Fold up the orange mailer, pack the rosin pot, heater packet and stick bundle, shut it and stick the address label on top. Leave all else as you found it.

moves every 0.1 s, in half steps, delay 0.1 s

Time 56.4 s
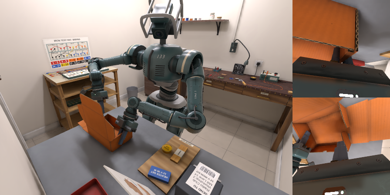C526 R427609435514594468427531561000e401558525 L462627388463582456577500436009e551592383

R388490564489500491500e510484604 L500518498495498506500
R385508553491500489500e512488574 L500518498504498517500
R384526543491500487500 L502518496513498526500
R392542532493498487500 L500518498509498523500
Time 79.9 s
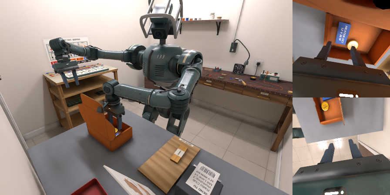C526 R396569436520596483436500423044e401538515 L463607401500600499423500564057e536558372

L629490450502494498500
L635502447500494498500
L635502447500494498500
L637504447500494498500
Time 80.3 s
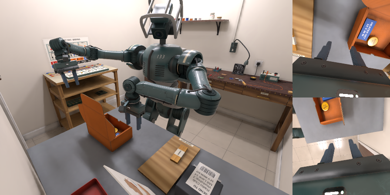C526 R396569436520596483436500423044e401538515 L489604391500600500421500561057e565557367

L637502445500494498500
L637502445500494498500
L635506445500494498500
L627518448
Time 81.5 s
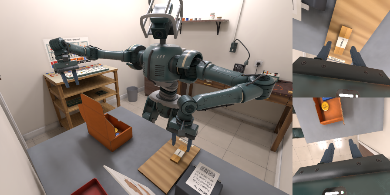C526 R396569436520596483436500423044e401538515 L536617372500600500416500555057e610549384

L496524504500502500500
L491546507500504500500
L493556505
L498550502
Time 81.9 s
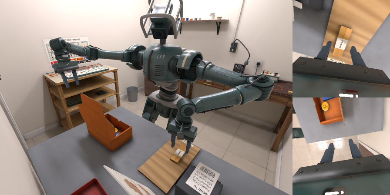C526 R396569436520596483436500423044e401538515 L535624373500600500417500556057e608552382

L500530502
hold
L500500500
L500500500500500500473
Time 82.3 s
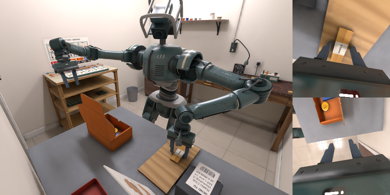C526 R396569436520596483436500423044e401538515 L535629373500600500417500556057e607553382

hold
hold
hold
hold
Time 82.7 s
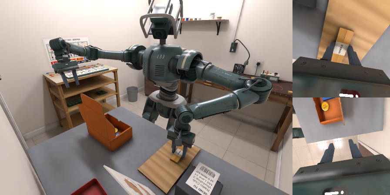C526 R396569436520596483436500423044e401538515 L535629373500600500417500556036e607553382

hold
L500500500500500500494
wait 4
L500472500
L498438502
L490404503
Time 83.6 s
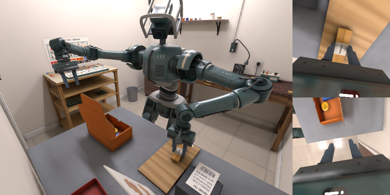C526 R396569436520596483436500423044e401538515 L535623373500600500417500556036e608551382

L477392511
L442414528502502500500e451498468
L404448547
L378478558502504498500
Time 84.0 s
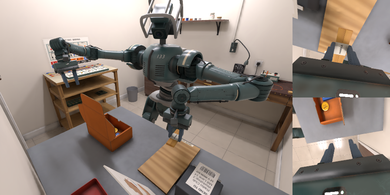C526 R396568436520596483436500423044e401538515 L524605379500600500418500557036e599551377

L372496562502504500500
L370500561500504502500
L372500562500504502500
L372500562500504500500
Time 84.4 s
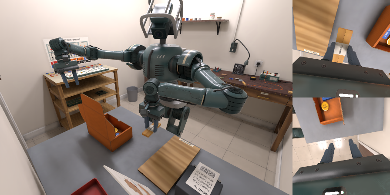C526 R396569436520596483436500423044e401538515 L497605391501600500420500560036e568558368

L372502562500504500500
L372502560500504502500
L370502561500504502500
L370500561500504502500
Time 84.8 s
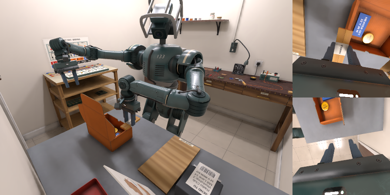C526 R396569436520596483436500423044e401538515 L470605404501600500421501562036e537560372

L370502560500504502500
L373506554500504502500
L380510545500504502500
L400520527
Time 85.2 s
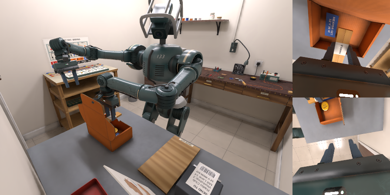C526 R396569436520596483436500423044e401538515 L444606416502600500423501564036e512559386

L424526511
L460520499
L486508496
hold
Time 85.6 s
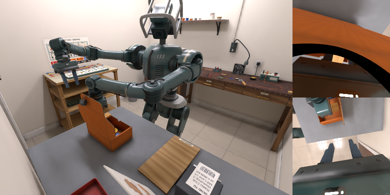C526 R396569436520596483436500423044e401538515 L434609417501600500423501564036e505559393

hold
hold
hold
L500530500
L498560500
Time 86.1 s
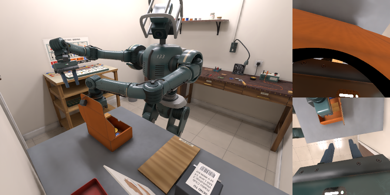C526 R396569436520596483436500423044e401538515 L434610417500600500423500564036e505560393

L498578500
L498576500
L500568500
L500550500500502502510
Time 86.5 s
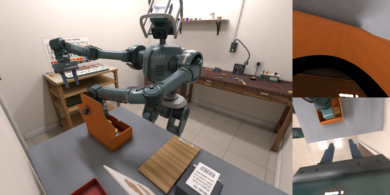C526 R396569436520596483436500423044e401538515 L433625417501600500423500564036e505567395

L502528500500502502508
L500510500
hold
hold
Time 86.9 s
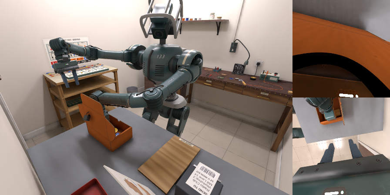C526 R396569436520596483436500423044e401538515 L433631417500600500424500565044e505569396

hold
L500474500
L502444502
L507412509
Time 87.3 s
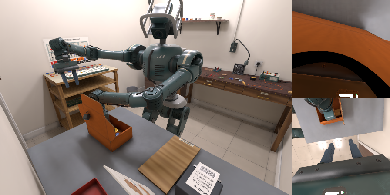C526 R396569436520596483436500423044e401538515 L434625417500600500424500565044e506566394

L518396516502498498460
L538400502506492499460
L560416483512484499460
L581446457518478500466
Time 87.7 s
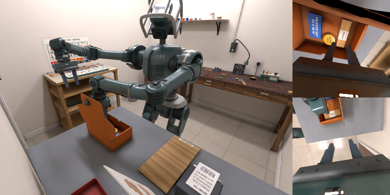C526 R396569436520596483436500423044e401538515 L441605418500600504420497561025e511558387

L593468440524472501500
L598482433526470501500
R502498496502500502500 L598484433526468501500
R516492482504500504500 L594484434530462501500
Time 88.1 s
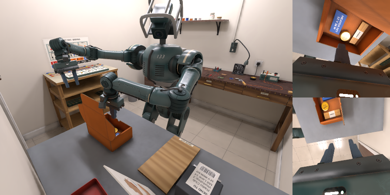C526 R396569436520597483436500423044e401538514 L461600405495598520410487542000e535560373

R534486464507502509500 L586482435538454502500
R553478442511502513500e516468431 L571484440542448503500
R565474427514500516500e528456411 L556486448544446501500
R572474420514500516500e538460400 L546486453546446501500
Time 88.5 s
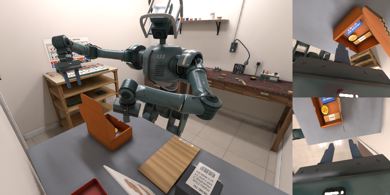C526 R406564425512599490435500424044e404532501 L476596393482588543402479502000e560564369

R574478416513500514500e548466395 L538486450546444503500
R574486416511500511500 L527488445544444505500
R574496420511500509500 L513490439544446503500
R562500431507500505500 L496492433544446503500
